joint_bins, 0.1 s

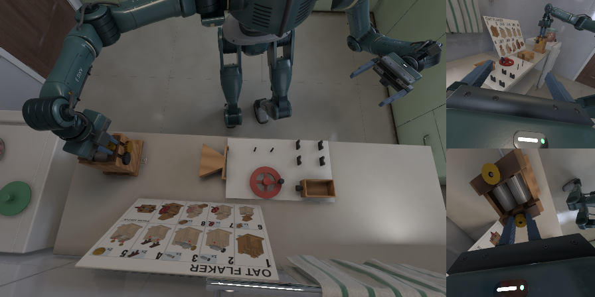R joints 105 72 -92 68 -90 104 112, 449 -560 176, 0 1 -100, -90 44 0, 22. L joints 1 33 22 122 -67 76 -54, 388 218 190, 35 -93 -7, -93 -34 -10, 110. Torso joints 308. Base. Camera 673 -250 739, -29 2 -96, 14 99 -2

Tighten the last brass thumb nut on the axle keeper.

127 127 130 127 127 129 166 38 128 128 128 128 128 128 128 255 128 128 128 128
